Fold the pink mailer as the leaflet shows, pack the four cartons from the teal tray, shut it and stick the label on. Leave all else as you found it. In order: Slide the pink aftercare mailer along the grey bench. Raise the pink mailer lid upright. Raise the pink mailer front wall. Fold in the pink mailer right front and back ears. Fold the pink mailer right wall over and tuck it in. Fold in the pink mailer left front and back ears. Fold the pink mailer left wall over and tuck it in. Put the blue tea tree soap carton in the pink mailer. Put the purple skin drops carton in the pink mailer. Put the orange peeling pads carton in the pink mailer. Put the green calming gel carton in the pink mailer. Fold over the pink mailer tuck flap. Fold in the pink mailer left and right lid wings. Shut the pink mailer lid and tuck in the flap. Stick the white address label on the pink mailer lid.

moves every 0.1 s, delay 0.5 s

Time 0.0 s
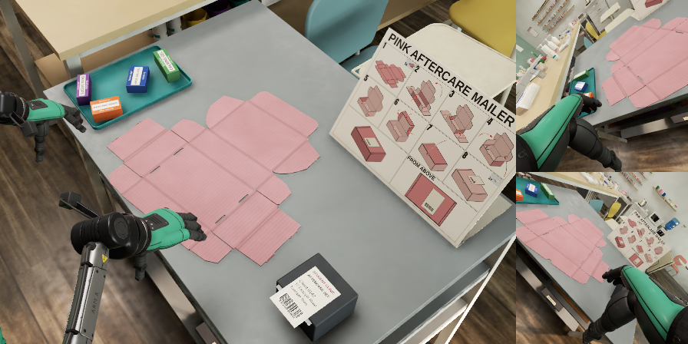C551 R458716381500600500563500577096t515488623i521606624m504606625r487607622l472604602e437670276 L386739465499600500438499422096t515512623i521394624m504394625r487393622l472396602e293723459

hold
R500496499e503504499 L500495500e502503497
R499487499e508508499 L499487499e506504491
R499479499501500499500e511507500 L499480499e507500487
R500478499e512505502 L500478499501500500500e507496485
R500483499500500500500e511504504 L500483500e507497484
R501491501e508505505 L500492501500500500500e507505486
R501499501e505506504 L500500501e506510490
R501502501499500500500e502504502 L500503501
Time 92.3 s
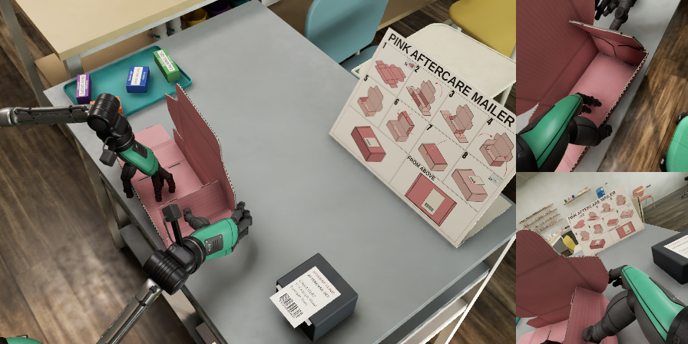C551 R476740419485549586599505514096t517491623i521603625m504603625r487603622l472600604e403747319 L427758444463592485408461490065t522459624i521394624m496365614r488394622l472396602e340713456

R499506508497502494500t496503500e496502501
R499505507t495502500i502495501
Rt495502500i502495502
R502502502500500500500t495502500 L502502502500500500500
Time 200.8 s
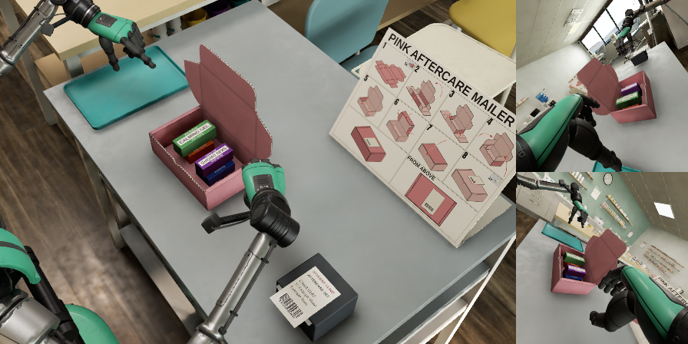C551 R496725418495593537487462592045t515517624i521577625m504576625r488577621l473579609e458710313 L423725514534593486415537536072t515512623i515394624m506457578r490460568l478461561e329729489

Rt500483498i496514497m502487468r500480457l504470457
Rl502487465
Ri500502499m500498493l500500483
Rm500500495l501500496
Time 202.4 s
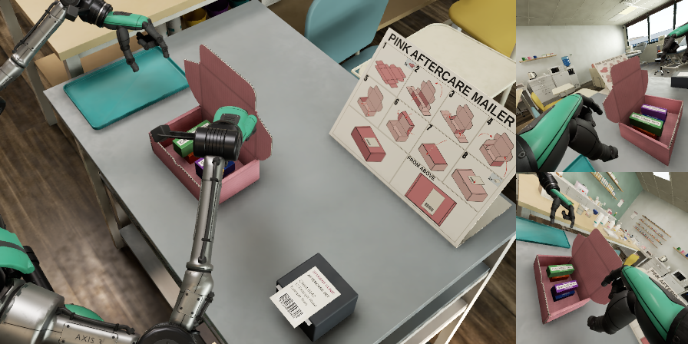C551 R481705441502598518524482595035t515513625i515584626m506543574r490540566l479539559e467700338 L436721517542579454409532473045t516496625i515417625m507456574r490460567l479461560e337731488

R526499539501525499500t500501500i500498500m500500501l500499500 L505498500494494500500t500499500i500506499r500500499l500500499
R517501522501516499500m500500501 Lt500500499i500501500
Rl500500501 Lt500499500i500501500
R502501500501501499500 Lt501491499i501506499m500500499r500500499l500500499
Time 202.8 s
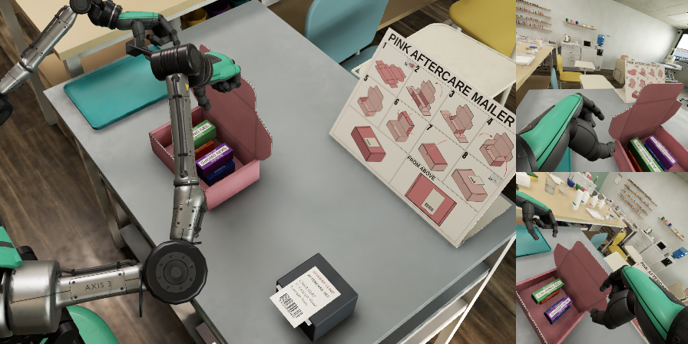C551 R478693459504600508552491585021t515522625i515573626m506543574r490540566l479539559e466689360 L445719519554562443423509437029t515486625i515428625m507456574r490460567l479461560e340731486

Lt500499500i500499500m499500500r500500501l500500501
Lt500500501r500500501l500500501
R500501500r500500501 Lt499502501
R500505500t500507500i500493500
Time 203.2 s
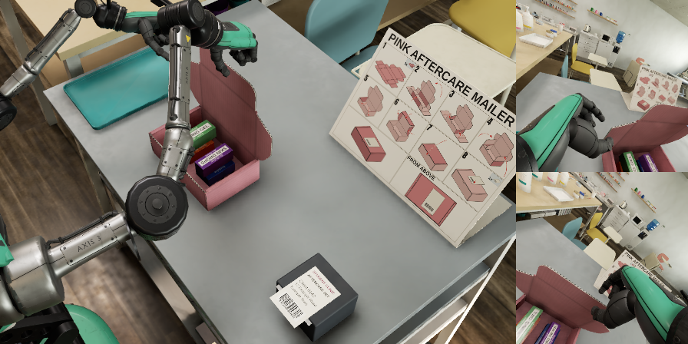C551 R488691475507600506577491563017t515524625i516569626m506543575r490540566l479539559e458680379 L449718519561554442432498427021t515479624i515432625m507456574r490460566l479461559e342732485

R501513500501500499500
R501520500502500498500t500506500i500493500
R501521500502499498500t500505500i500493500
R501516500t500505500i501493500
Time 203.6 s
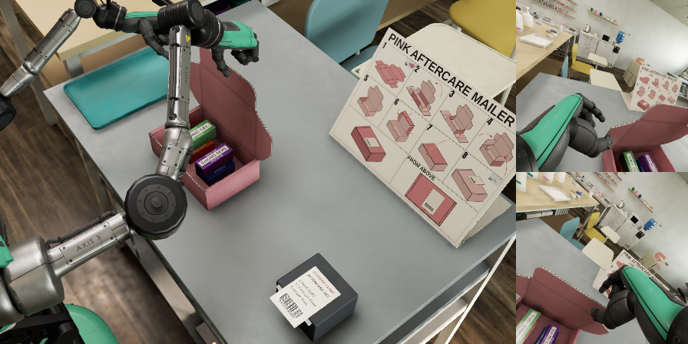C551 R488691475508599506577490563018t515523625i515570626m506543575r490540566l479539560e459680379 L449718519561554442432498427018t515477625i516431625m506456574r490460566l478461560e342732485

R500508500t500505500i501492500
Rt500505499i501492499
Rt500506500
hold
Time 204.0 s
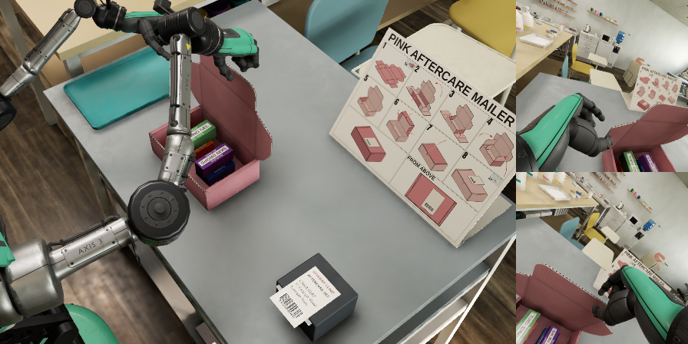C551 R488697475510599508577487563008t515530625i516562626m506543575r490540566l479539560e460685376 L448718519561554442432498427018t515477625i516431625m506456574r490460566l478461560e342732485

Rt500505498i501493498m500500499r500500499
Rt501516493i503480492m500500497r500500497l500500498
Rt503527486i506469483l501500497
R498499498504500495500t504531484i506468481m500500497r500500497
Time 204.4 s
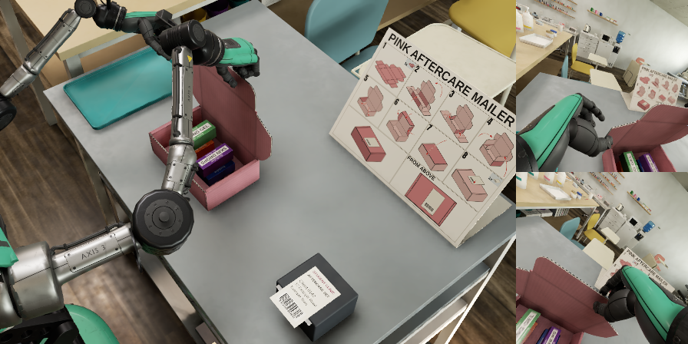C551 R489701476511599509576486563000t515536624i517553626m506543575r490540566l479539560e460687376 L448718519561554442432498427018t515477625i516431625m506456574r490460566l478461560e342732485

R495500495511501486500t503532484i505468481m500500497r500500497l501501497
R492502491516501480500t504532484m500500497r500500497e512518468
R490503490518500479500m500500497r500500497l500500498e510519467
R489506490518500479500m500500497r500500497l500500498e507522470
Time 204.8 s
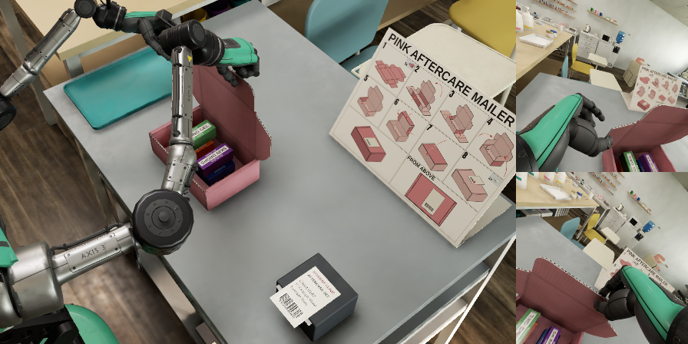C551 R489701476510599509576487563000t516538624i518550625m506543573r490540565l479539559e460687376 L449718519561554442432498427018t515477625i516431625m506456574r490460566l478461560e342732485

R488509490518500478500e504524474
R488513490518500478500m500500497r500501497l500501498e500526477
R491517492518500478500e497527481
R494522494518500479500e494528488
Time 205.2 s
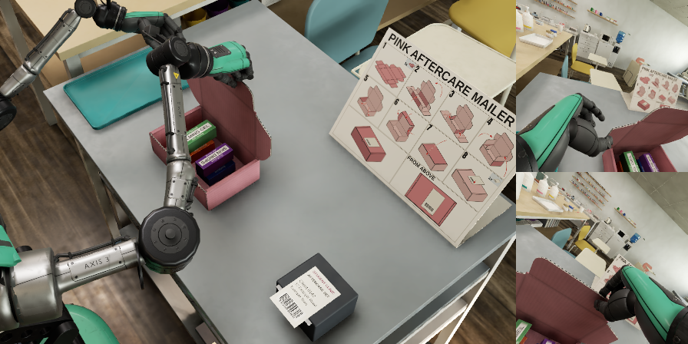C551 R488701474528594522573465559000t515538624i517550625m506543569r490540561l479540556e464692368 L448718519561554442432498427018t515477625i516431625m506456574r490460566l478461560e342732485

R498527497517501479500m500501498r499501499l500501498e493529492
R503532501517501478500e490528499
R508538505517501478500t504529486r500502499e487527508
R508534505513500484500
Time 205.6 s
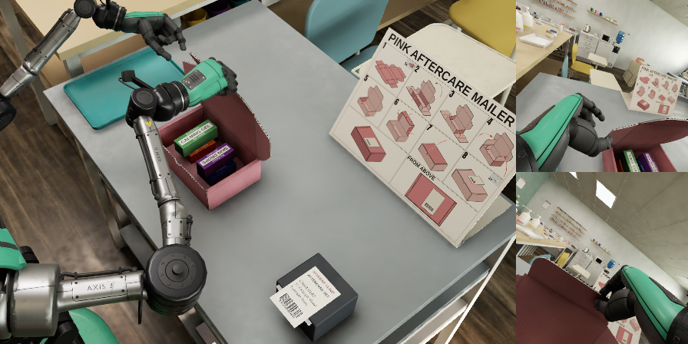C551 R483702471555571544555430545000t515539624i517550625m506544566r490540558l479540553e466701356 L448718519561554442432498427018t515477625i516431625m506456574r490460566l478461560e342732485

R505521503506500492500
Rt505531484
R502506501
hold
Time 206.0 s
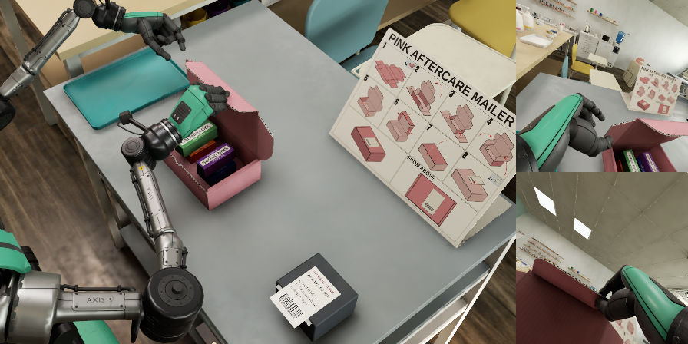C551 R482710470574531560524405519000t515540623i517552626m506545563r490542556l478542551e461715354 L448718519561554442432498427018t515477625i516431625m506456574r490460566l478461560e341732485

hold
R501500500494500506500t502517493i503482492
R500493498491500510500t500499500i500499500
R498489497490500512500i500501500
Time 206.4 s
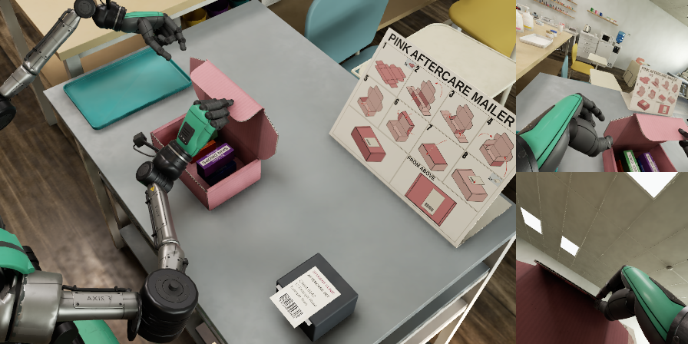C551 R483715471576516563512401510000t515539624i517551626m507545563r490543556l478542551e460718356 L448718519561554442432498427018t515477625i516431625m506456574r490460566l478461560e342732485

R498488498490501512500t500499500i500501500
R498486498490501511500t500498500i500501500
R496484495489500512500t500497500i500501500e507484496
R487476485487498515500t500492500i499509499m500500503r500500503l500499503e510477491
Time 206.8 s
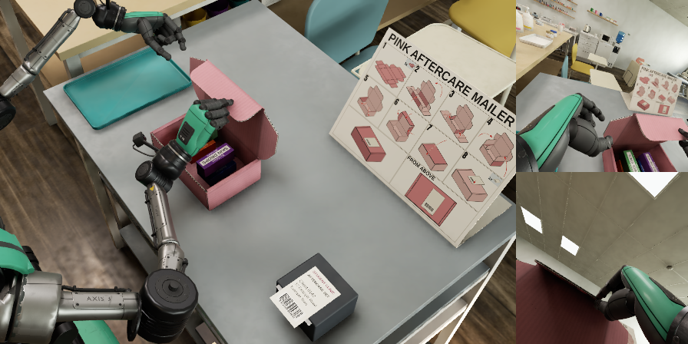C551 R482714471575522562517402513000t515538624i517552626m507545563r490543556l478542551e461716354 L448718519561554442432498427018t515477625i516431625m506456574r490460566l478461560e342732485

R481470475483495518500t500488500i498516498m500499504r500499504
R495480466479486516500t500489500m500499508r500498507l501498506
R513493462478476513500t500494500i499508500l500499504
R522501463481474511500i500502501m500501504r499501503l500500503
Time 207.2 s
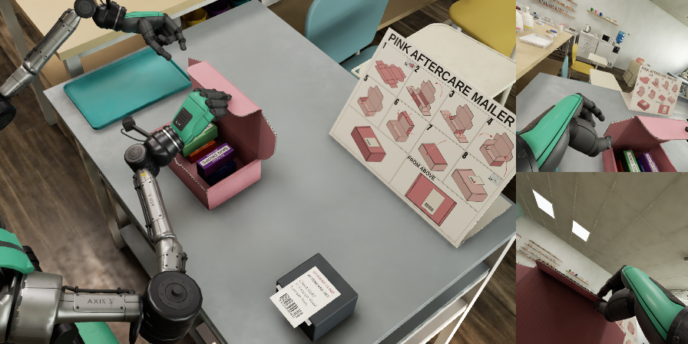C551 R481710469570543557533409527000t515536624i517555626m507545563r490543556l478542551e463711352 L448718519561554442432498427018t515477625i516431625m506456574r490460566l478461560e342732485

R523502468485476509500m500500502r500500502l500500502
R524503473487479509500i500499500m500500502r500500502
R526503476488481512500r500499502
R528504478490484515500m500500502l501500501e498493492
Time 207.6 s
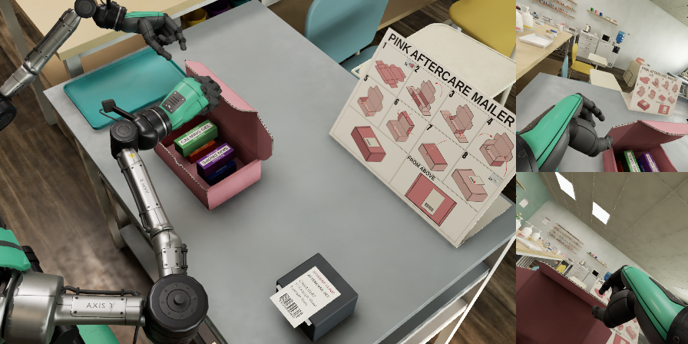C551 R477702458550571550546430555017t515524624i515570624m507543570r490541562l479540556e467699335 L448718519561554442432498427018t515477625i516431625m506456574r490460566l478461560e342732485

R529506481494488519500e500507502
R529511490499498526500e502514510
R528514500504509532500
R524516507507516533500
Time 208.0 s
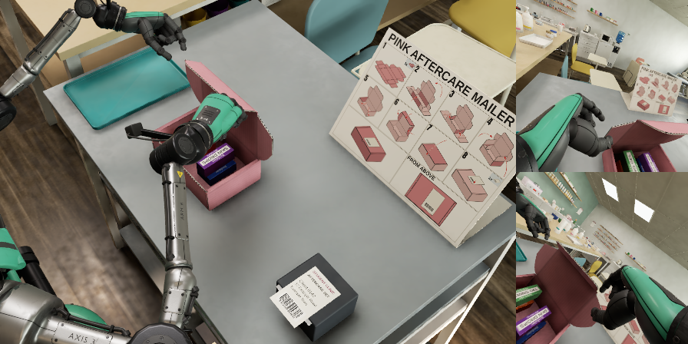C551 R486704444522587543531452582019t515523624i515570625m507543573r490541565l478540558e465689319 L448718519561554442432498427018t515477625i516431625m506456574r490460566l478461560e342732485

R521515510508520532500
R519515511508522531500
R518515511508522531500
R517515511508522531500
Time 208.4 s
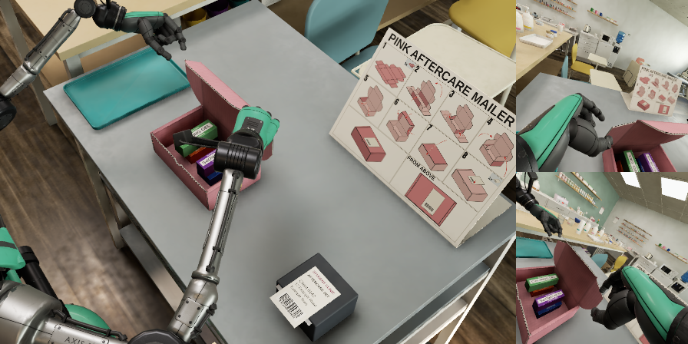C551 R497708438488591539536467587018t515523624i515570625m507543574r490541566l479540559e465693322 L449718519561554442432498427018t515477625i516431625m506456574r490460566l478461560e342732485

R515513510507519526500
R508507506504511514500
hold
hold
